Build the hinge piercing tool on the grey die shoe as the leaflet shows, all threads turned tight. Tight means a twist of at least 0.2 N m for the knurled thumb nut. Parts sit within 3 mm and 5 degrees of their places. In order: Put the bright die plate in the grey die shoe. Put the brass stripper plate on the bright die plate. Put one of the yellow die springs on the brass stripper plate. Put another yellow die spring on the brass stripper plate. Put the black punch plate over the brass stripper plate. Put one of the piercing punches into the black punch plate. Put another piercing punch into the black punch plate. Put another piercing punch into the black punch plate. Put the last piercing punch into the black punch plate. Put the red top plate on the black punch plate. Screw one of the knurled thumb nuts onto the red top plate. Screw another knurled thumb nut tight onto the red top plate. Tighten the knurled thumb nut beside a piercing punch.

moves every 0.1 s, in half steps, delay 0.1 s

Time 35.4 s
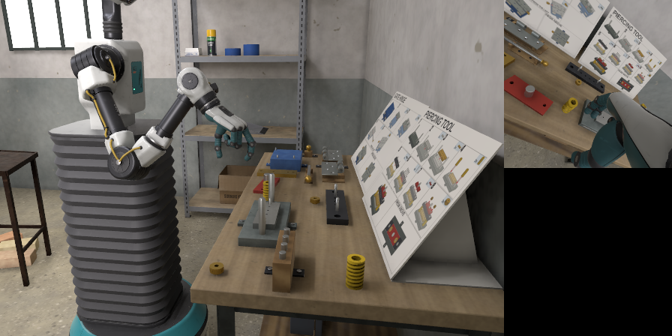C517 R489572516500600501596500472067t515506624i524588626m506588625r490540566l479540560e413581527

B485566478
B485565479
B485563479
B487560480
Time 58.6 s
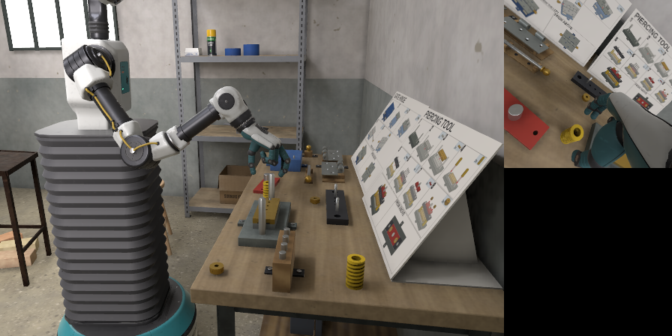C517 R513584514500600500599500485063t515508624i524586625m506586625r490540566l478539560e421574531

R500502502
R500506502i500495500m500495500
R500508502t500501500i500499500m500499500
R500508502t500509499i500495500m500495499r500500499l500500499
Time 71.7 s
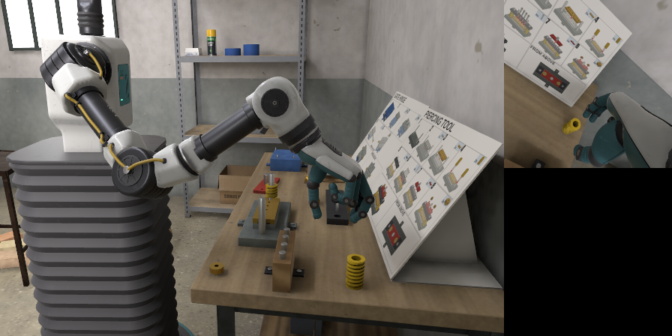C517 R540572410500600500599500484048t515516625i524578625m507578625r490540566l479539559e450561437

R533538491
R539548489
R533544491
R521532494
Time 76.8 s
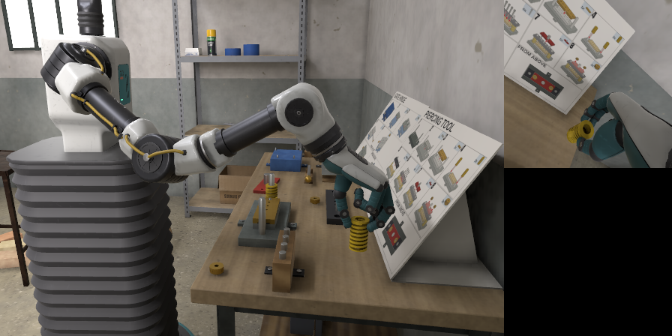C517 R550573407500600500599500485023t515528625i524566625m506566625r490540558l479540552e459554441

Rr499501499l500501499
hold
hold
Rr500502499 B496502500
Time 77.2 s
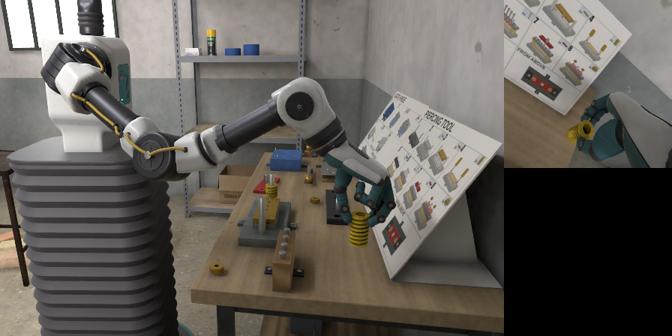C517 R550572407500600500599500485023t515528625i524566625m506566625r490541556l478542551e459554441

B486509501
R494492503 B474516502
B466521502
B468519501
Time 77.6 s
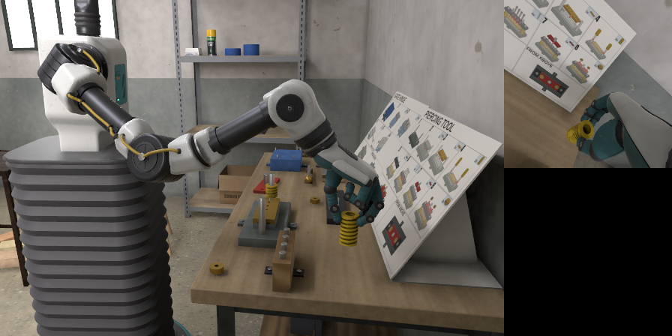C517 R546573410499600500599501485023t515528625i524566625m506566625r490543556l478542551e454554445

B480512501
hold
hold
hold
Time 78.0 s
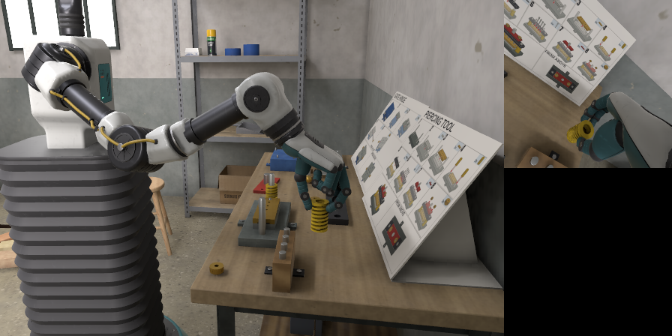C517 R535571417501600500599499486023t515528625i524566625m506566625r490543556l478542551e446553451

hold
hold
hold
hold
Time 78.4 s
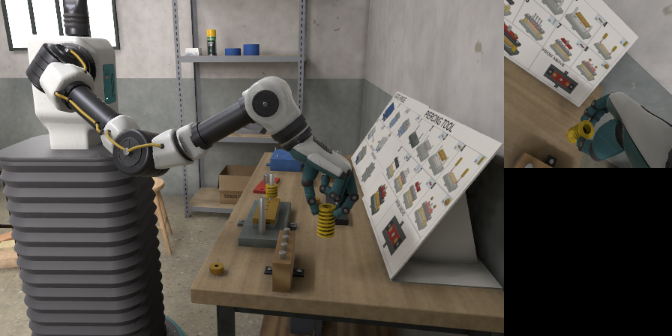C517 R537572417500600500599500486023t515528625i524566625m506566625r490543556l478542551e446554450

hold
hold
hold
R487490513
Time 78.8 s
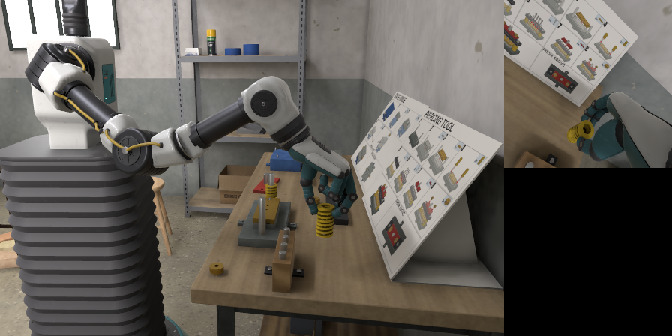C517 R537572417500600500599500486023t515528625i524566625m506566625r490543556l478542551e446553450

R476484526
R460478543
R451474558
R440474569
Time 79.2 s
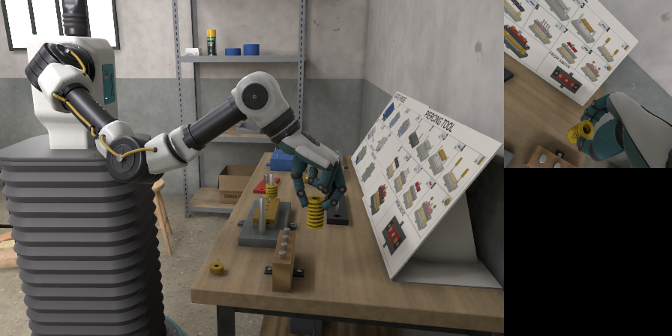C517 R532569423500600500599500486023t515528625i524566625m506566625r490543556l478542551e443558450

R433472576
R431472580
R431472580
R437478573502502502500
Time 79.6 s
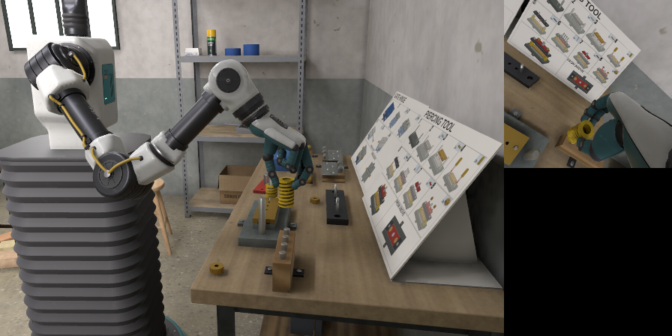C517 R519565438501600499599499486023t515528625i524566625m506566625r490543556l478542551e435567450

R444484565
R462498545
R480508524
R493508509
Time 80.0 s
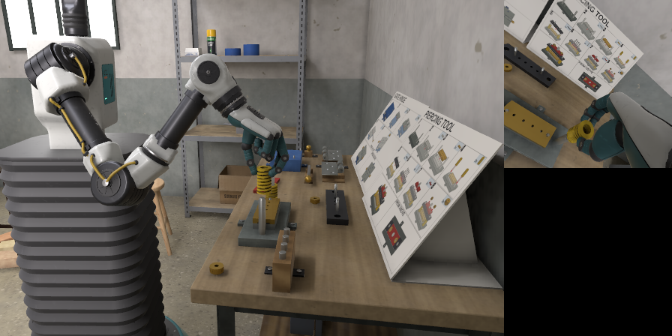C517 R509563448501600500599499485023t515528625i524566625m506566625r490543556l478542551e431572454

hold
R498496504
hold
hold
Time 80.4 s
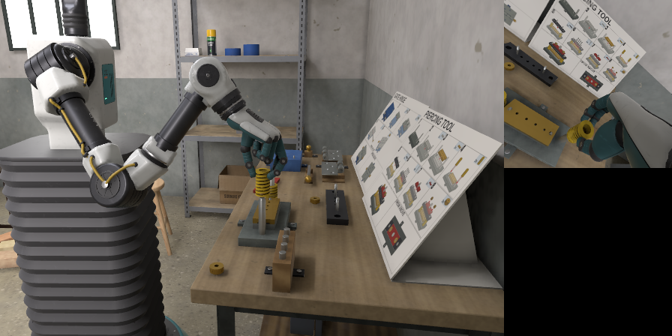C517 R509565449500600500599500485023t515528625i524566625m506566625r490543556l478542551e430574455

R498502504
R497510506
R498514504
R498514504
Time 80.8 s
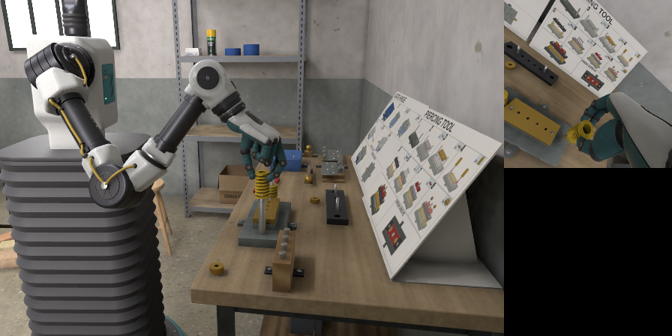C517 R508566450500600500599500485023t515528625i524566625m506566625r490543556l478542551e429574455

R498514502
R498516502
R498528502
R498542502
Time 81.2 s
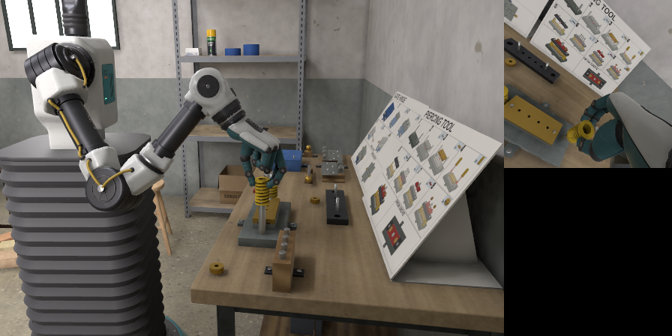C517 R508570450500600500599500485023t515528625i524566625m506566625r490543556l478542551e427576456

R498556504
R498560502
R498554502
R498540502
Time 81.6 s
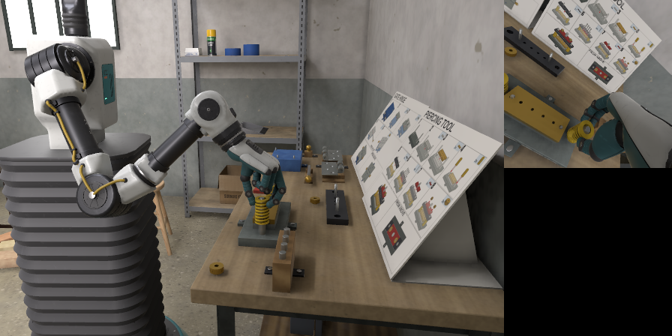C517 R508582449500600500599500485023t515528625i524566625m506566625r490543556l478542551e421580457

R500524504
R500514504
R498506502
R498500502
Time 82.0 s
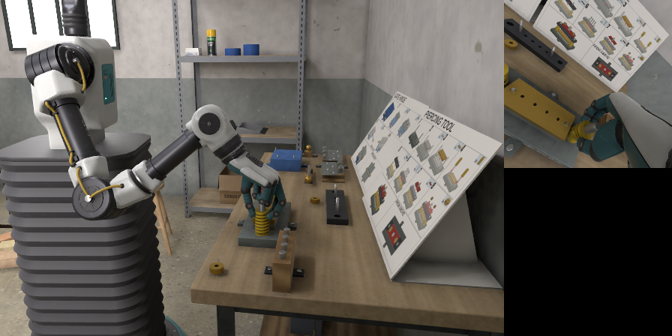C517 R508588450500600500599500485023t515528625i524566625m506566625r490543556l478542551e418582458

hold
Rt502518495i497489497m500493498
hold
Rt501509498i499495499m500496499
Rt501500500i501500500m500499500
Rt500498500i501502500m500502500
Rt500496500i500504500m500504500
Rt500490500i500510500m500511500r500499502l500499501
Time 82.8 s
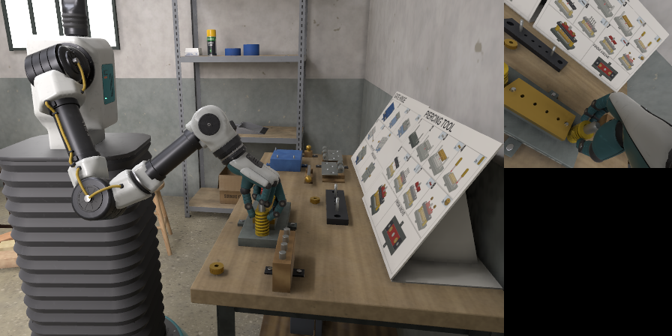C517 R508588449500600500599500485026t515526625i524568626m506567625r490543556l478542551e418582458

Rt501478499i500521499m500522499r500497503l500498505
Rt501482500i500517500m500517500r500498506l500499504
Rr500499504l501498504
Rt500497500l501499504
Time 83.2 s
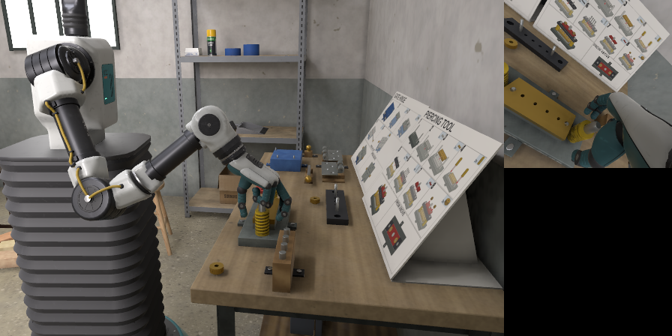C517 R508588449500600500599500485063t515508625i524586625m506586625r490540559l478540554e417582458

Rr500500502l501499504
Rr500500502l500501503
R498494502r500500502l500500502
Rr500500502
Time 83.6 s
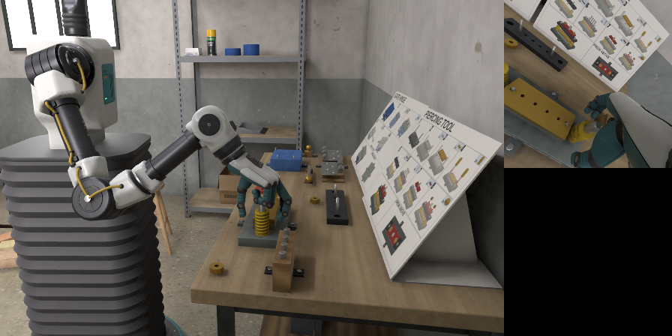C517 R508588449500600500599500485068t515505625i524589626m506588625r490541563l479539559e417582458

R498492502r500500502
R498484502r500500502
R498470502
R503446506
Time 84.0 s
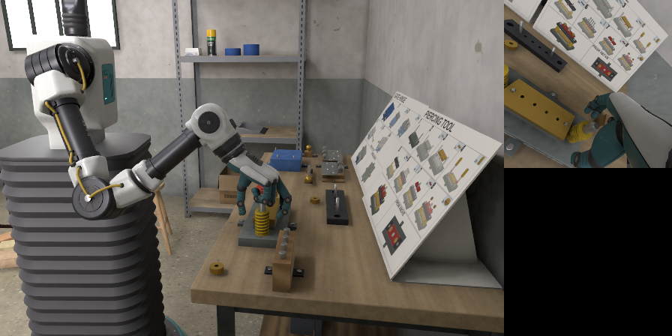C517 R508586449500600500599500485068t515505625i524589626m506588625r490540566l478539560e418582458

R511422515
R529424533
R553448557
R574480577
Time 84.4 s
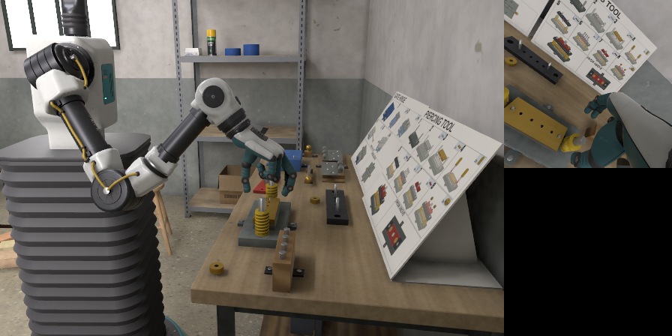C517 R511574452500600500599500485068t515505625i524588626m506588625r490540566l478539560e428578461

R583500586498500500500
R583514584
R579518581
R577518579
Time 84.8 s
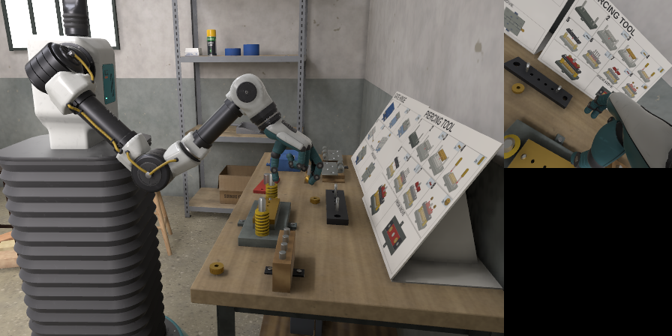C517 R529574470499600500599501485068t515505625i524588626m506588625r490540566l479539560e442573484

R581518581
R581520581
R581522581
R576526575
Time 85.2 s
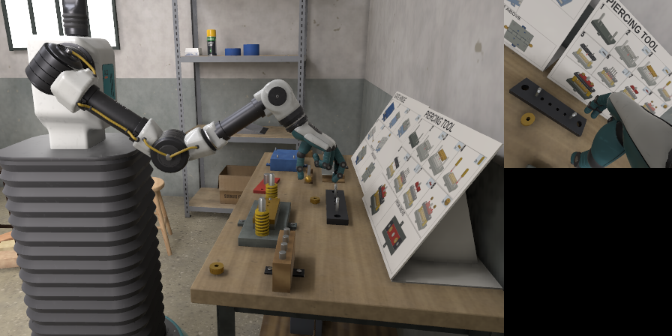C517 R546578486499600500599501485068t515505625i524588626m506588625r490540566l479539560e450565498

R568532568
R550536549
R526538526
R505530507
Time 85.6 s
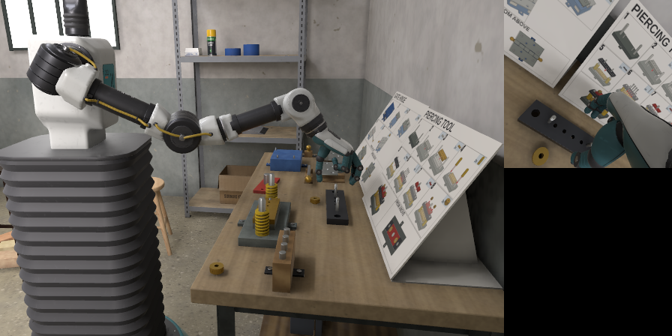C517 R559585498499600500599501485068t515505625i524588626m506588625r490540566l479539560e457553505

hold
hold
hold
hold
R500508502
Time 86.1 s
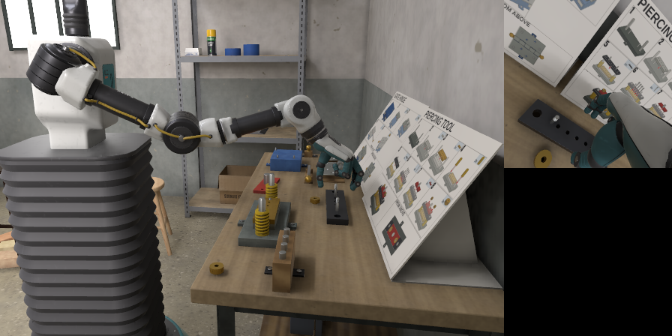C517 R559588499500600500599500485068t515505625i524588626m506588625r490540566l479539560e456554505

R498522500
R498536500
R498544500
R498542502
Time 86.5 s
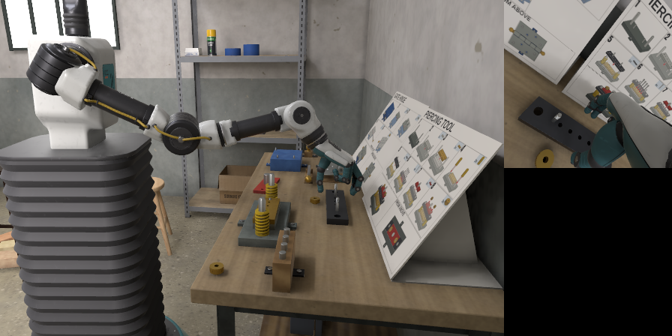C517 R559592499500600500599500485068t515505625i524588626m506588625r490540566l479539560e456555505

R498534502
R498524502
R498518500
hold
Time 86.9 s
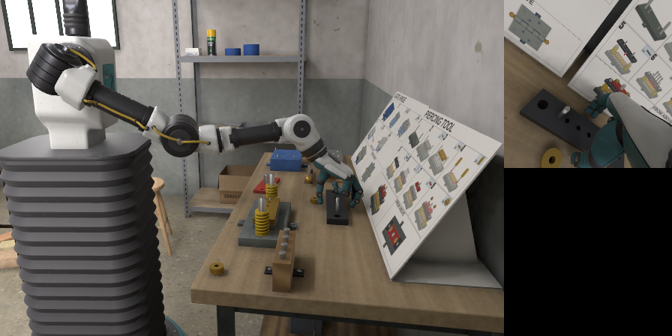C517 R559601498500600500599500485068t515505625i524588626m506588625r490540566l479539560e455556504

R498500502
hold
hold
Rt500504500i499496500m500495500
hold
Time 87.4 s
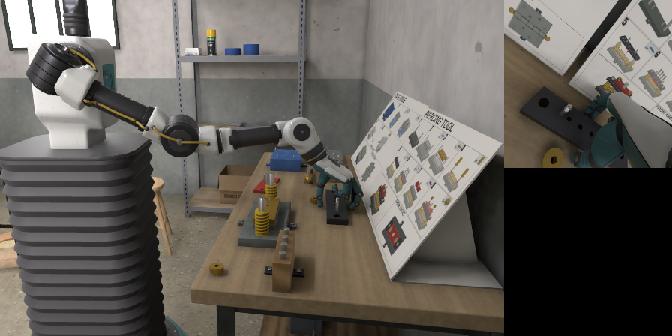C517 R559602498500600500599500485068t515505625i524588626m506588625r490540566l479539560e455556504

Rt500504500i500496500m500495500
Rt500504500i500496500m500495500
Ri500496500m500495500
Rt500504500i500495500m500495500
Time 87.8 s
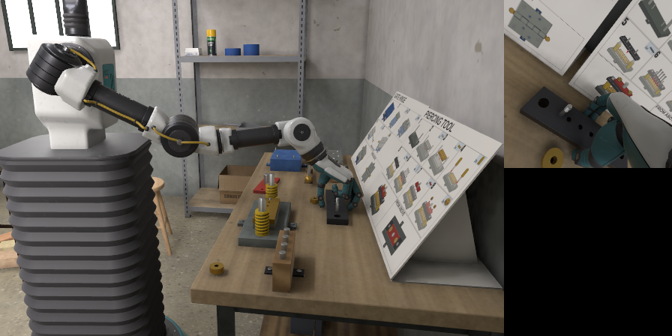C517 R559602498500600500599500485057t515510625i524583626m506581625r490540566l479539560e455556504

Rt500504500i500495500m500495500
Rt500504500i500495500m500498500
Rt500499500i500495500m501500500
Rt500505499i500497499m500496499
Rt501520497i499491498m500489497r500500498l500501498
Rt502534492i498484497m499483495r500500497l501500497
R496488502t503537490i498482496m499481494l501501497
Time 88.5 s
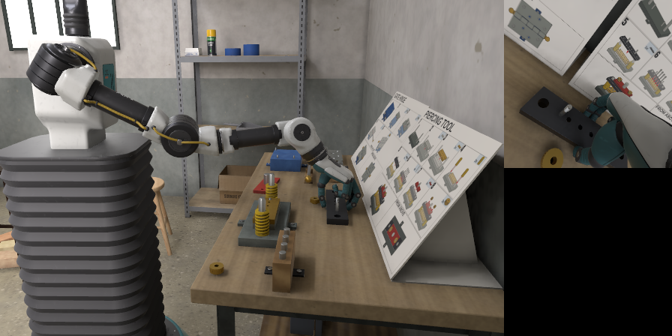C517 R559602498500600500599500485048t515514624i524577625m506577625r490540566l478539559e455556504

R496476502t503537489i498480496m499480494r500500497l501501497
R498456502r500500497
R500428502t503537489l500500498
R502406502r500500497l500500498
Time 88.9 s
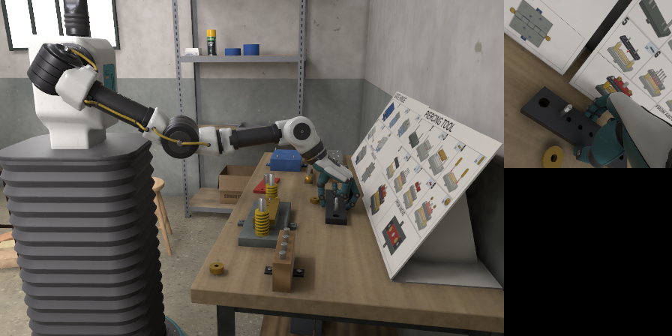C517 R559601498499600500599501485046t515515625i523576625m505576626r490541561l479540555e455557504

R498396502
R496412502r500501497l500501498
R498432502
R498460502
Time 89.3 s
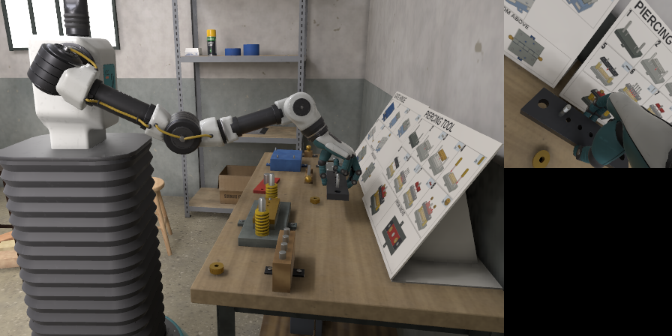C517 R559587498500600500599500485046t515515625i523576625m505576626r490540559l479540553e457553505

Rr499501498l500501498
hold
hold
hold
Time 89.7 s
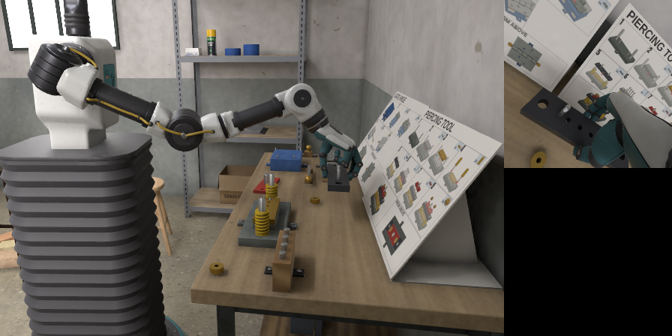C517 R559581498500600500599500485046t515515625i523576625m505576626r490542556l478542551e457552505

hold
R496486502
hold
hold
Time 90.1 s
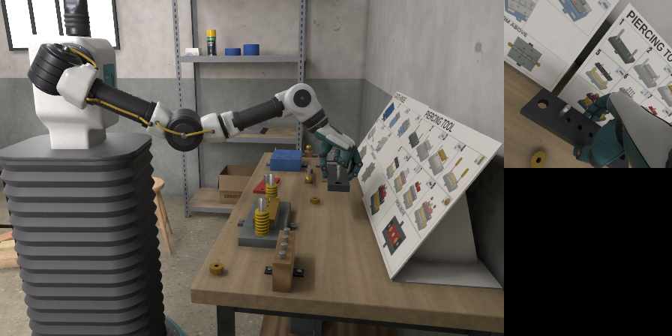C517 R559581498500600500599500485046t515515625i523576625m505576626r490542556l478542551e457552505

hold
B496499500
B484496500
B470492500
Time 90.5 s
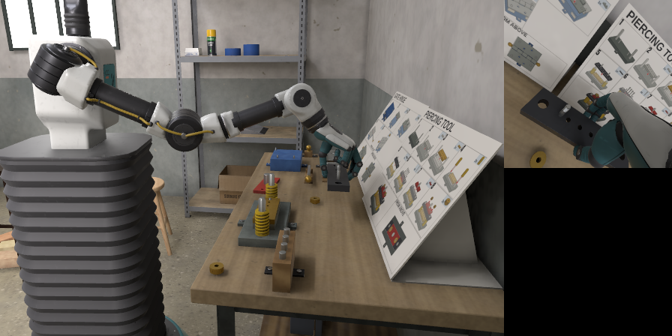C517 R559581498500600500599500485046t515515625i523576625m505576626r490542556l478542551e457552505

B462490499
B465491499
B476494500
R509494507500500500500
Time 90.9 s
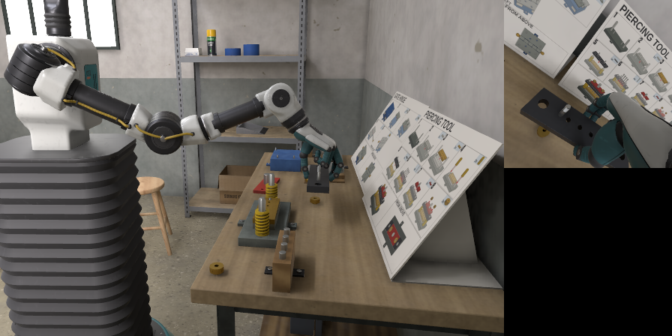C517 R544580494500600500599500484046t515515625i523576625m505576626r490542556l478542551e443553502

hold
hold
hold
Rt502538488r500501500
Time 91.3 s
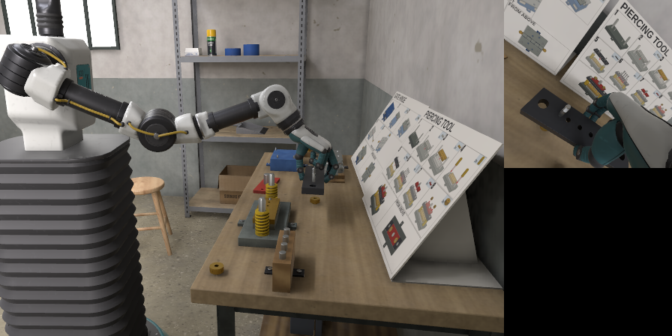C517 R543581494500600500599500485046t515515625i523576626m505576626r490542556l478542551e442551501

hold
R492484501
hold
hold
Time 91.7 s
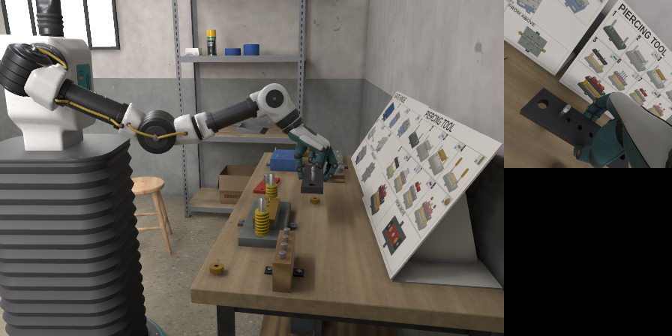C517 R543581494501600500599499485046t515515625i523576626m505576626r490543556l478542551e441552501

hold
R494474501
R488460497
R471452483
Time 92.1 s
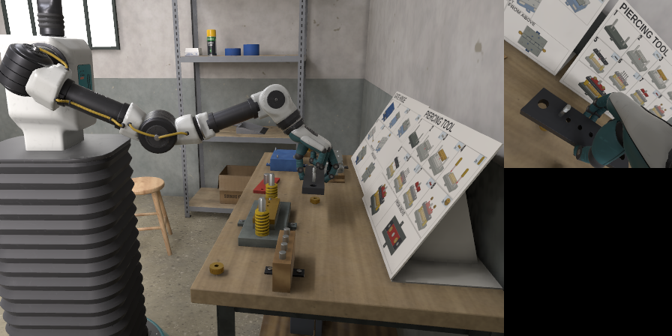C517 R543581494500600500599500485046t515515625i523576626m505576626r490543556l478542551e441552501

R451456468
R430466452
R423472445
R417476440
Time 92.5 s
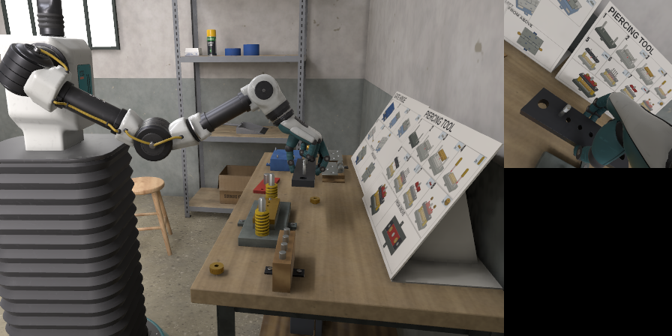C517 R535574488501600500599499484046t515515625i523576626m505576626r490543556l478542551e438558499

R417478442
R424482447500500502500
R436486456
R451488468
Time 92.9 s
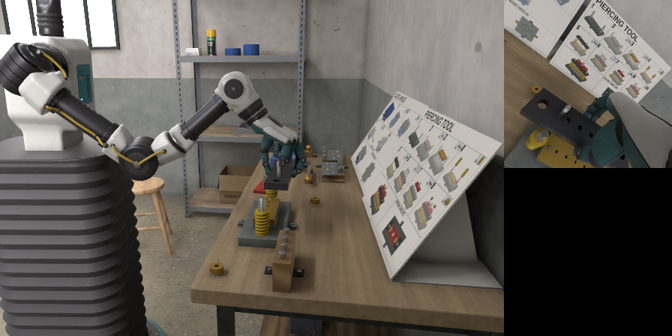C517 R519572476501600500599499485046t515515625i523576626m505576626r490543556l478542551e431569492

R468490481
R485488491
R492488499
R496488502
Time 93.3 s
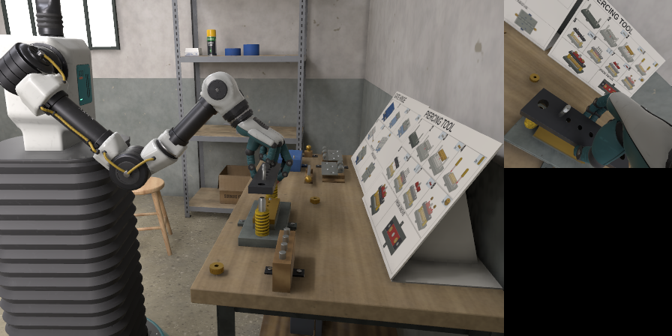C517 R512572471500600500599500485046t515515625i523576626m505576626r490543556l478542551e427573488

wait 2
R498488502
hold
R500488502
hold
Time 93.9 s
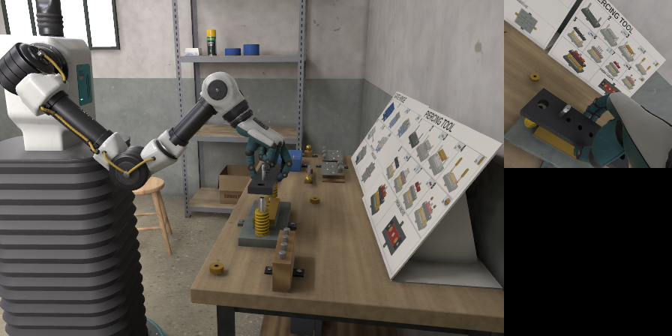C517 R512572471500600500599500484046t515515625i523576626m505576626r490543556l478542551e427573488

R498488502
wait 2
R496490502
R498494502504500498500
R498498502506498497500
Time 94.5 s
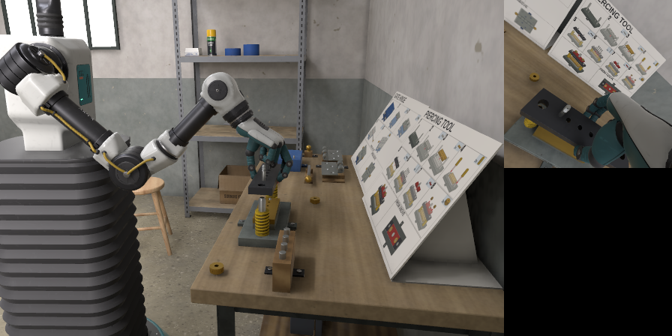C517 R512573471500600500599500484046t515515625i523576626m505576626r490543556l478542551e427573487

R498498502506498497500
R496498504
R498496504
R498496504
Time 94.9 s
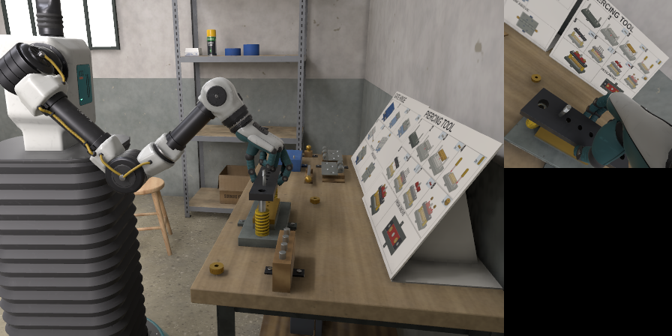C517 R512575471501600504599499485046t515515625i523576626m505576626r490543556l478542551e426574486

R498496502
R496498502
R496498502
R498498502
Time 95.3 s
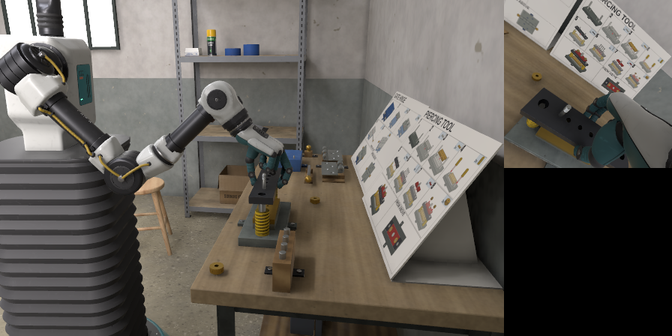C517 R512577471501600504599499485046t515515625i523576626m505576626r490543556l478542551e425575486

R498498502
R498498502
R498498502
R498498502
